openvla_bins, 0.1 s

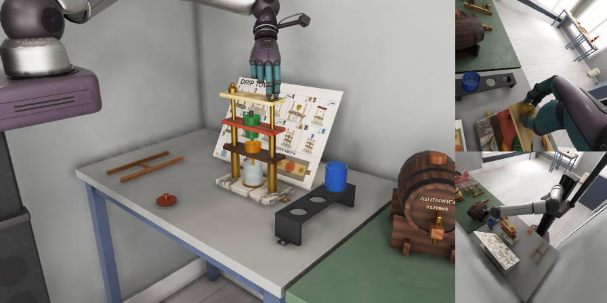R 115 -154 1025, 4 94 35, -8 35 -93, 20, tips 15 28 125, 24 63 126, 6 64 126, -10 43 56, -22 42 51. Base. Camera 526, -4 -93 -36

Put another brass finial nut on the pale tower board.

129 128 128 126 126 127 67 128 126 128 128 129 128 128 129 128 128 128 128 128 128 128 128 128 128
